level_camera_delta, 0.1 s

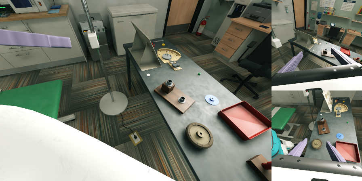R 403 232 91, -42 74 52, 88 20 43, 86. L -226 137 295, 67 39 63, 74 -29 -61, 128. Base. Camera 570, 0 77 64, 100 0 0

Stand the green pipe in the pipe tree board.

R547537468483527493487 L500500500500500500500
